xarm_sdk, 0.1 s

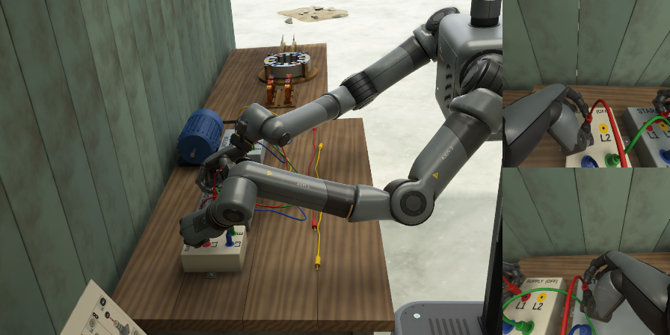R 713 158 99, 4 65 -76, 97 -22 -13, 0, tips 15 34 108, 25 57 110, 6 46 62, -14 44 56. L 712 314 90, 3 -64 -77, -97 -22 14, 1, tips 17 -33 108, 25 -55 110, 6 -45 63, -14 -43 56. Base. Camera 405 1353 814, 15 -87 -47, -99 -12 -10
right.set_servo_cartesian([713.0, 158.1, 99.1, -170.0, -39.4, 71.0])
right.set_gripper_position(1)
right.move_thumb(15.1, 34.5, 107.8)
right.move_index(24.8, 56.6, 110.2)
right.move_middle(5.6, 45.5, 62.3)
right.move_ring(-13.6, 43.6, 56.2)
left.set_servo_cartesian([711.8, 314.4, 89.8, 169.5, -38.7, -70.8])
left.set_gripper_position(9)
left.move_thumb(16.5, -32.5, 108.3)
left.move_index(24.6, -54.8, 110.0)
left.move_middle(5.6, -45.3, 62.9)
left.move_ring(-13.6, -42.8, 55.5)
base.move(0.0, 0.0, 0.0)

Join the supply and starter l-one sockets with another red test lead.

right.set_servo_cartesian([713.0, 158.2, 96.9, -168.7, -39.2, 70.2])
right.set_gripper_position(5)
right.move_thumb(18.7, 47.2, 102.0)
right.move_index(23.8, 43.5, 102.0)
right.move_middle(5.6, 45.5, 62.2)
right.move_ring(-13.6, 43.5, 56.2)
left.set_servo_cartesian([712.2, 314.3, 88.8, 170.7, -40.3, -71.5])
left.set_gripper_position(0)
left.move_thumb(20.8, -46.4, 101.1)
left.move_index(23.6, -42.8, 102.1)
left.move_middle(5.6, -45.3, 63.0)
left.move_ring(-13.5, -43.4, 55.7)
base.move(0.1, 0.0, 0.0)
